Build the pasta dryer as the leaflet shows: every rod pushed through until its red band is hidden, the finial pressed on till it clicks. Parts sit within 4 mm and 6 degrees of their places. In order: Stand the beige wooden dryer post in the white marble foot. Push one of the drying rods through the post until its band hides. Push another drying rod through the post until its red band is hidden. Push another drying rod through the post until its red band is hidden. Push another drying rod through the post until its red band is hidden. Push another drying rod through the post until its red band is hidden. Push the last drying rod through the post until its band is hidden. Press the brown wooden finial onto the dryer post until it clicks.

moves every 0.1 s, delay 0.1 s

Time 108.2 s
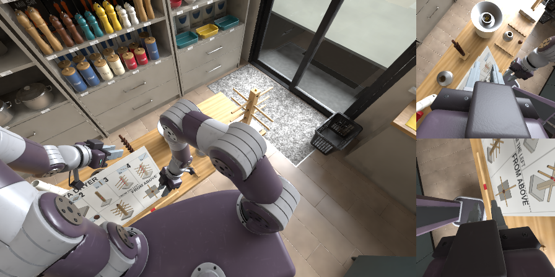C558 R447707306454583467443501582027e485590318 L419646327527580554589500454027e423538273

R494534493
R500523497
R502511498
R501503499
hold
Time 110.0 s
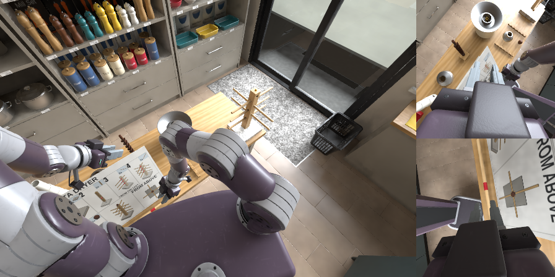C558 R444726303455582465439500580022e480609317 L419646327527580554589500454027e423538273

R500523500
R501519500
R501514500
R501510500
R501506499
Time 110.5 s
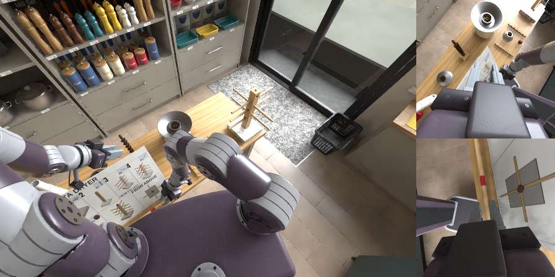C558 R444736303454582465439500580022e480621317 L419646327527580554589500454027e423538273

hold
hold
R501499499500500500479
hold
hold
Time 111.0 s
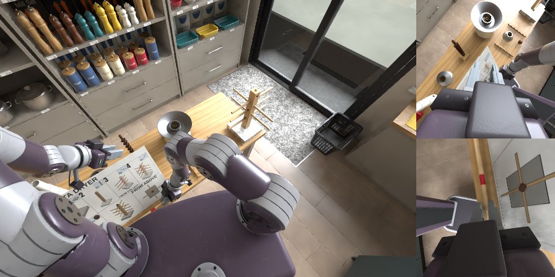C558 R444737303454582465440500580011e480623317 L419646327527580554589500454027e423539273

hold
R502497500
R502483499
R503467498
R503454497
R506448497500501500500
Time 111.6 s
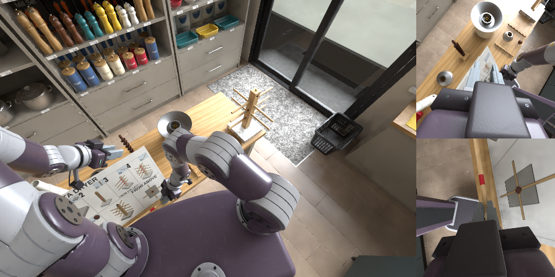C558 R445728303454582466440499580011e480611317 L419646327527580554589500454027e423539273

R514447500499503500500
R523451504499505500500
R533460509499509500500
R541469514499512500500
R547477517499513500500
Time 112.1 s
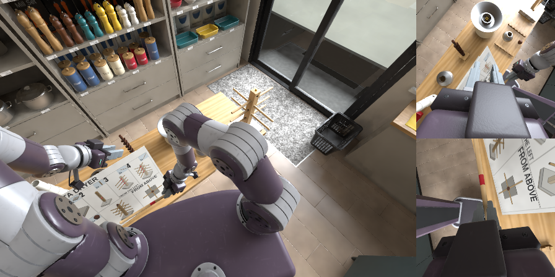C558 R454706305451582470447499585011e488590318 L419646327528580554589500454027e423539273

R549482519500514500500
R550485519500514500500
R551485519500514500500
R551485519500515500500
R551485520500515499500
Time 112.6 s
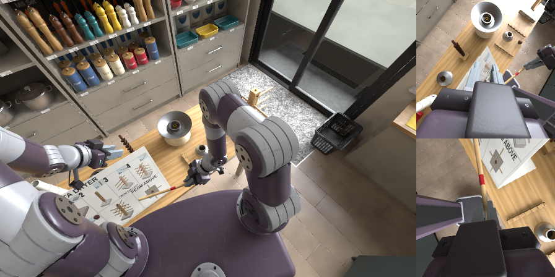C558 R480696314445581483470500595011e511581327 L419646327527580554589500454027e423539273

R551485519500515499500
R551485520500515499500
R550486520500514500500
R551486520500514500500
R552486519500515499500
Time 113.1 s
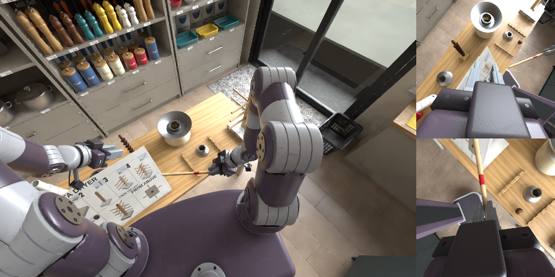C558 R506688325442581498497500600011e541573331 L419646327527580554589500454027e423539273

R552485519500515499500
R551485519500514499500
R551486520500514500500
R552486520499515500500
R553485520499515499500
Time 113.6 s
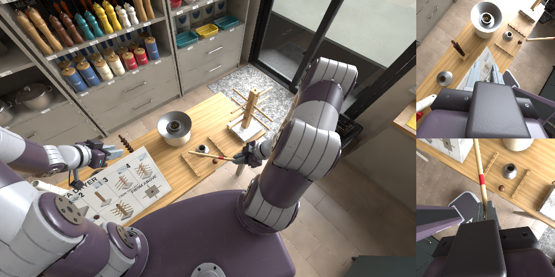C558 R533680335444581514523500597011e564565324 L419646327527580554589500454027e423539273

R552485519500515499500
R552486519500515499500
R552486519500515500500
R553485519500515500500
R553485519500514499500
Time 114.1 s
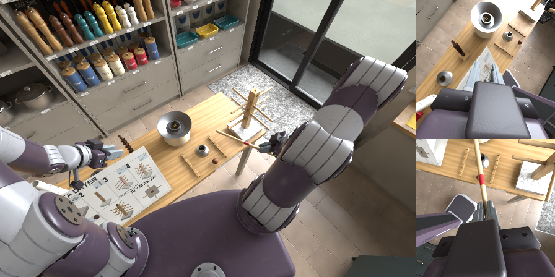C558 R560673346450582528549500587011e577560316 L419646327527580554589500454027e422539273

R552485519500514499500
R552485519500515500500
R552485519500515500500
R551486520500515499500
R545488522500514499500
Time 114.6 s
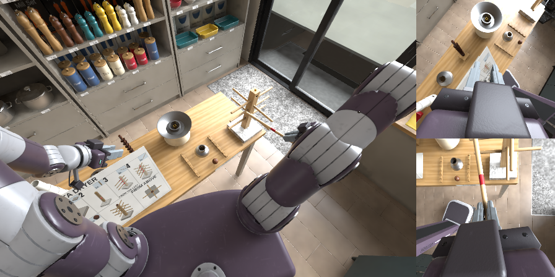C558 R587665356458582540570501572011e584560311 L419646327527580554589500454027e422539273

R525494523500510499500
R505500522501505499500
R496501514501502499500
R496499505
hold
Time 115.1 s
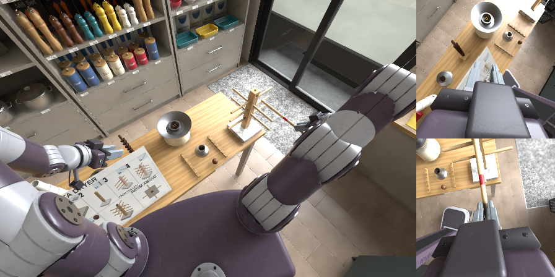C558 R599663367465582546580500561011e586562314 L418646327527580554589500454027e422539273

R499499499
hold
hold
hold
hold
hold
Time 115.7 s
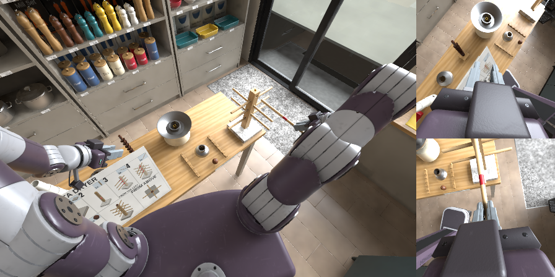C558 R599663367466582546580500560011e586562314 L419646327527580554589500454027e422539273

R498498498
R497498498
hold
hold
hold
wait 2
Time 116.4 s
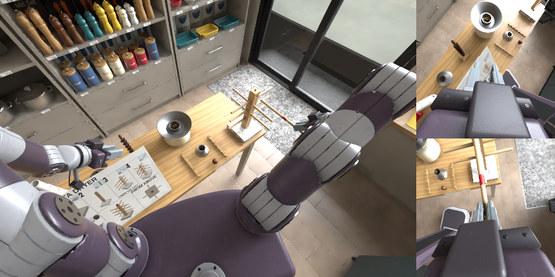C558 R598663367465582546580500560011e585562314 L419646327527580554589500454027e422539273

hold
R496498503
R492497507
R490496509
R491497508
R493498507
R494499507
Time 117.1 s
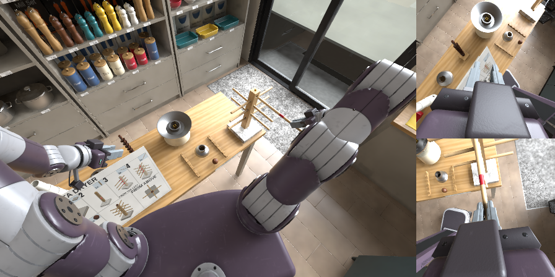C558 R595662371466582546580500560011e583561316 L419646327527580554589500454027e422539273

R493499507
R493499507
R495498504
hold
hold
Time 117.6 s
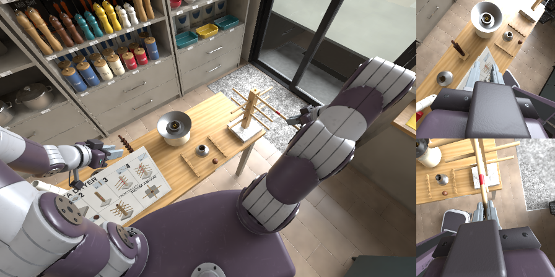C558 R592662375465582546580500561011e581561318 L419646327527580554589500454027e422539273

R500499499
R499499500500500501509
R495499505
R490499512500501500509
R484499520
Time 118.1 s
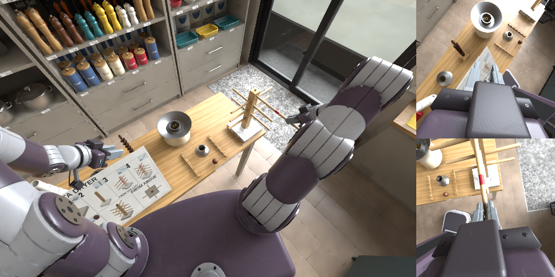C558 R590662378465582546580501560011e580562320 L418646327527580554589500454027e422539273

R479499526500500499509
R477499529
R476499530501500500500
R476499529
R477499528
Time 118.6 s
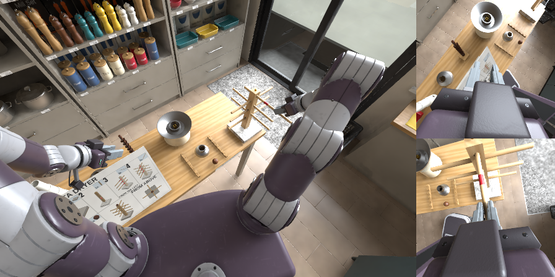C558 R579662392465582546580500560012e575564327 L419646327527580554589500454027e423539273

R478499528
R479499526
R484499519
R490499512
R495498506
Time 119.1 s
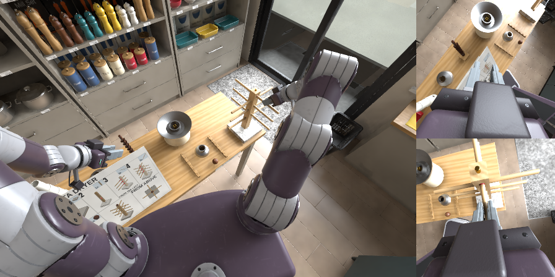C558 R569662405465582546580500560012e568567334 L419646327527580554589500454027e423538272

hold
hold
hold
R499499499
hold
hold
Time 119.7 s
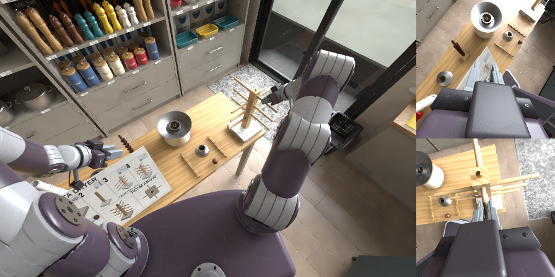C558 R568662406465582546580500560012e567568335 L419646327527580554589500454027e423538272

hold
R500499498500500500537
hold
hold
hold
R502491496
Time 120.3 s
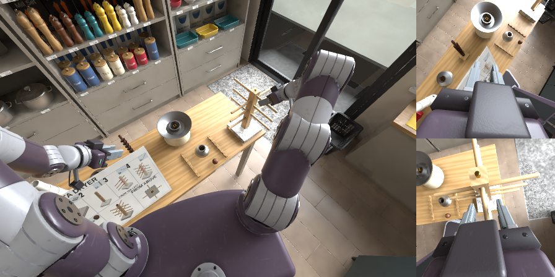C558 R569662406465582546580500560049e567568335 L419646327527580554589500454027e423538272

R505477492
R506467485500501500500
R501466477500502500500
R490480474500504500500
R476505475500506500500
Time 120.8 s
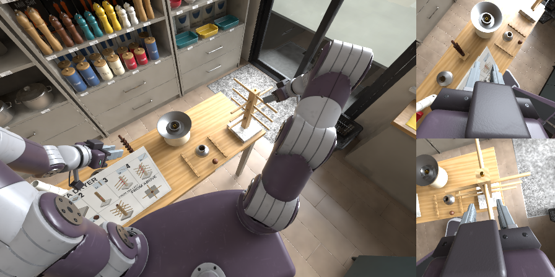C558 R569650398467581548582499557049e565556326 L419646327527580554589500454027e422538273

R466525477499508500500
R463532478499508500500
R464532477500508500500
R466531476500508500500
R466531475500508500500
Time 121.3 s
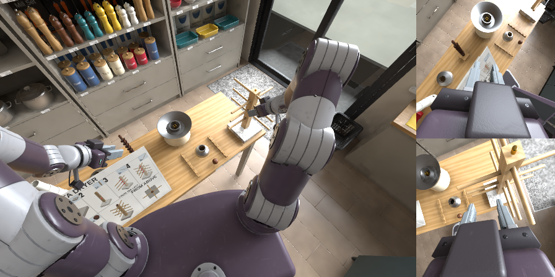C558 R551666386475582551590500544049e556558326 L419646327527580554589500454027e423538272

R465531476500509500500e475520496 Le500500501
R465531477500509500500e473523494 Le499500502
R465531476500508500500
R466531476500508500500
R467532476500509500500
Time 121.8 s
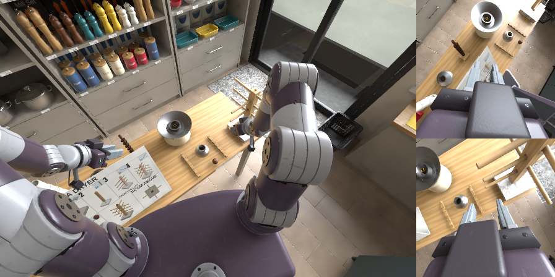C558 R532683374483582554595500530049e541569325 L419646327527580554589500454027e423538273

R467532476500509500500
R467532476500508500500
R470534478500508500500
R474537481500507500500
R479540484500505501500
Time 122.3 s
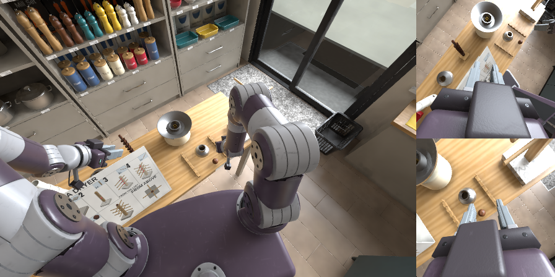C558 R517700364491582556599499517049e526582326 L419646327527580554589500454027e423538273

R486542488500503501500
R492539492500502501500
R497532496
R499521499
R500509499
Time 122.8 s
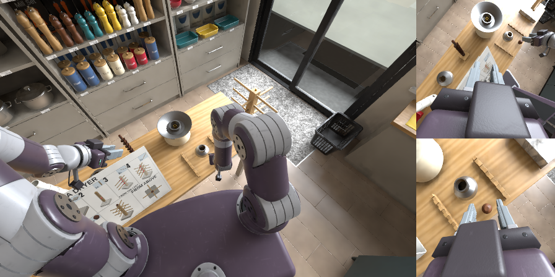C558 R512719360493582556599500513049e515602328 L419646327527580554589500454027e423538273

hold
R501500499
hold
hold
hold
hold
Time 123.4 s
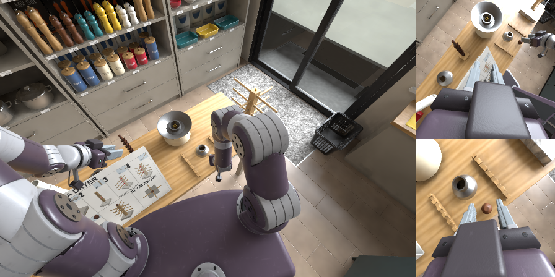C558 R511721360493582556599500513049e515605329 L419646327527580554589500454027e423538273

hold
R501499500
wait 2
R501500499
hold
R501501499
R499508501501501500500
R497517502
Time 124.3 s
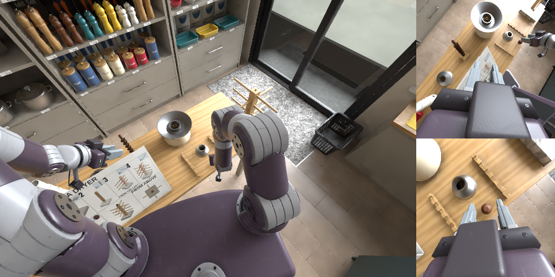C558 R512721360493582556599500513049e515606329 L419646327527580554589500454027e423538273

R497520502
R499519500
R500518499
R501517498
R501513499
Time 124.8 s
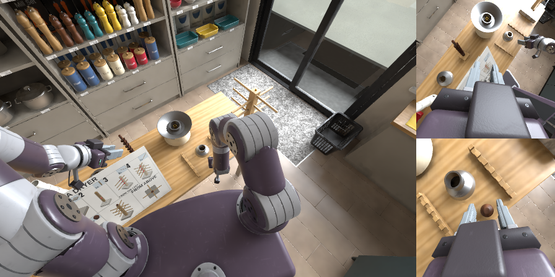C558 R511731361493582557599500512049e514616329 L419646327527580554589500454027e423538273

R500509499
R500505499
hold
hold
hold
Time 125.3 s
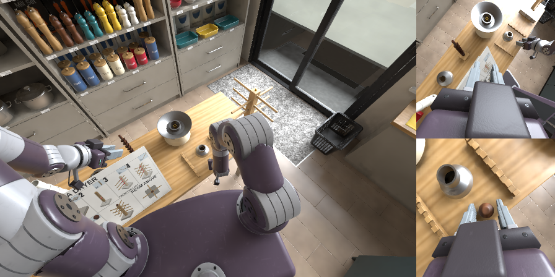C558 R510736361493582557599500512049e514621329 L419646327527580554589500454027e423538273

hold
R501499500500500500460
R501499500500500500460
R500499499500500500466
R500500499
R500491499
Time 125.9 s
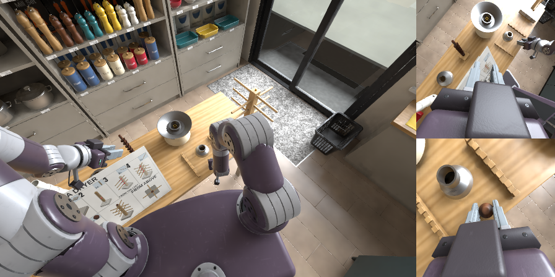C558 R510736361493582557599500512032e514621329 L419646327527580554589500454027e423538273

R501475500
R501461500
R501451501
R502446503
R505446507500501500500
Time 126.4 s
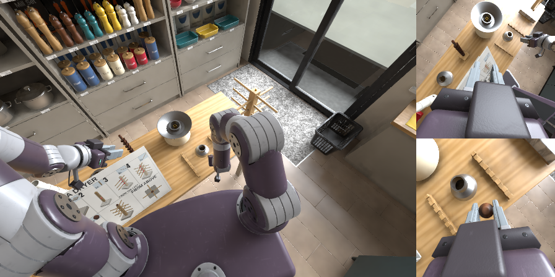C558 R511718361493582557599500512032e515600328 L419646327527580554589500454027e423538273

R509447511
R513449515500502500500
R516451519500503499500
R519452522500503499500
R521453524500503500500
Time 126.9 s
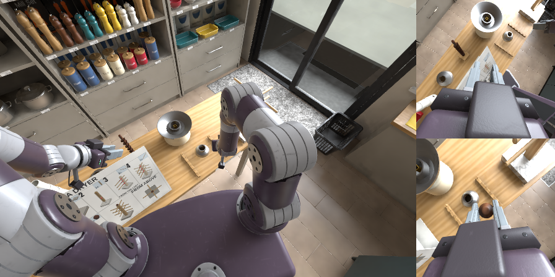C558 R516692368495582557600500509032e524575324 L419646327527580554589500454027e423538273

R522454524500503500500
R523455525500503499500
R523455525500503499500
R524456526500504500500
R526458528500504500500
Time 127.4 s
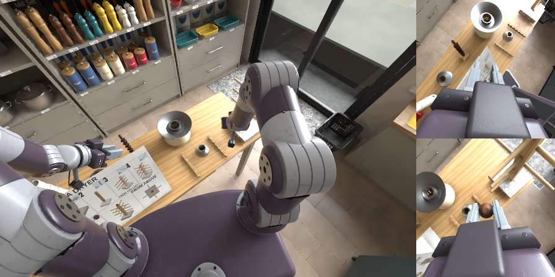C558 R528668381497582557600500504032e533558317 L419646327527580554589500454027e422538273

R528461531500504499500
R530465533501504499500e512497492 Le500500501
R532468534501504500500e512504495
R534470534500504500500e512503504
R534475534500504500500e512502514
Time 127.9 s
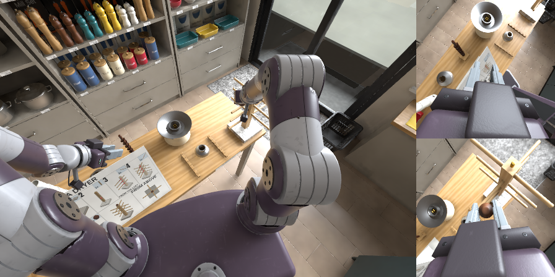C558 R540650396501582557600500498032e538555314 L419646327527580554589500454027e423538273

R534481534501504499500e512506519
R530490531501504499500e511510520
R525502527e511515521
R520509521e510518519
R515512515
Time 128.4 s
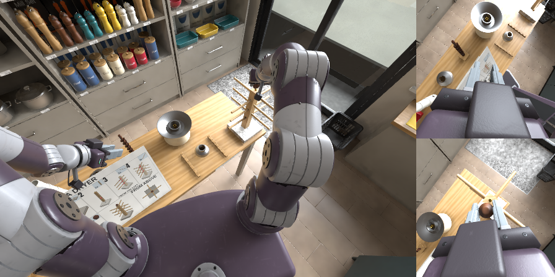C558 R557644415504582556600500492032e546561325 L419645327527580554589500454027e423538272

R510510509
R504505503
hold
hold
hold
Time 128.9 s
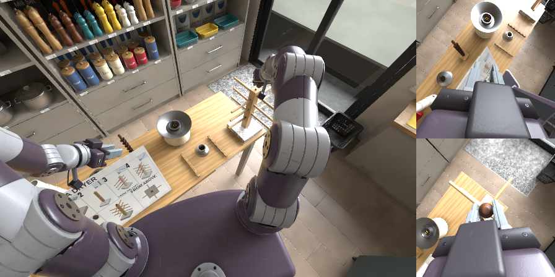C558 R561647419505582557600500492032e547564328 L419645327527580554589500454027e423537272

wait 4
R500499499
hold
hold
R496502499
R493505499
R494506499
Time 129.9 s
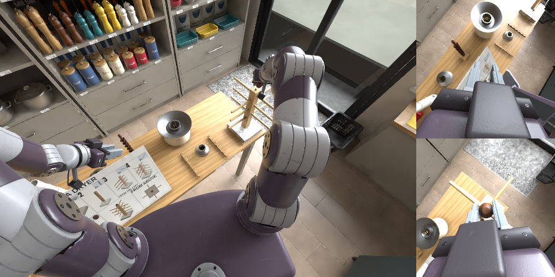C558 R560647419505582557600500492032e547564328 L419645327527580554589500454027e423537272

R497506499
R499506499
R500506499
R500506498
R500506498
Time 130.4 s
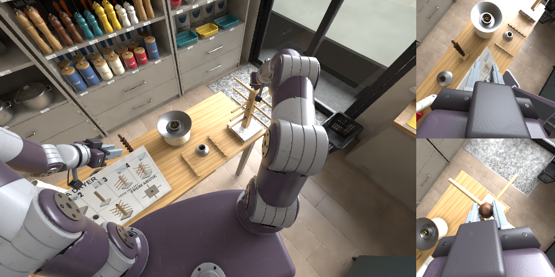C558 R558651419505582557600500492032e546566330 L419645327527580554589500454027e423537272

R500506499
R500507498
R500508498
hold
R501506499
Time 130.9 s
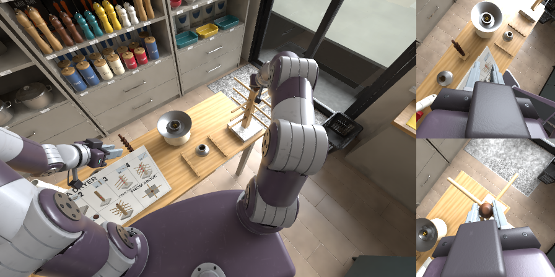C558 R559653420505581558600500492032e546568331 L419645327527580554589500454027e423537273

R501503499
R500502499
hold
hold
hold
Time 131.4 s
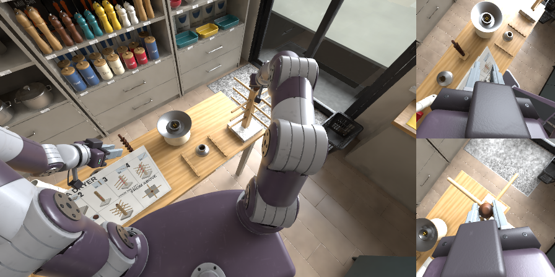C558 R558652420505582558600500492032e546567330 L419645327527580554589500454027e423537273

R500499499500500500500
hold
hold
hold
hold
R501499499500500500530
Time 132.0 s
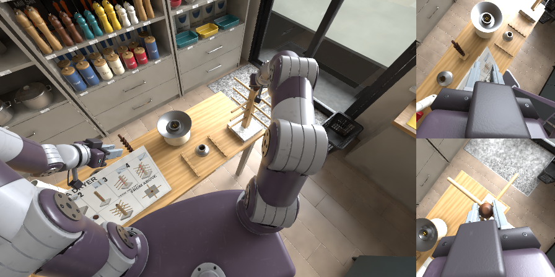C558 R558652419505582558600500492032e546567330 L419645327527580554589500454027e423537272

hold
R500499499
hold
R500496496
R500485489
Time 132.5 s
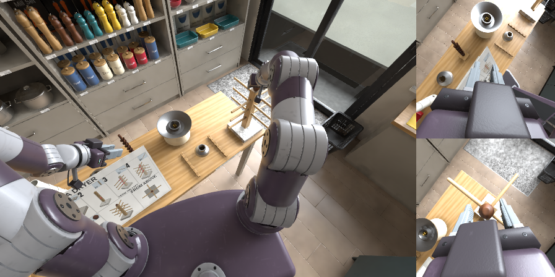C558 R558652419505582558600500492062e546567329 L419645327527580554589500454027e423537272

R499475479
R497471467
R496473457499500500500
R496479450
R496486447
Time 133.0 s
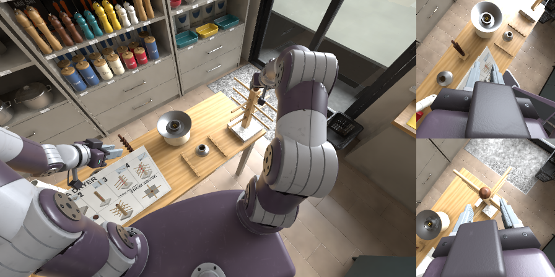C558 R557640404505581558600499492062e544556318 L419645327527580554589500454027e423537272

R496490446
R497491449e494480460 Le500501500
R498493457e495483468
R499495469e497488477
R499498483e498493489
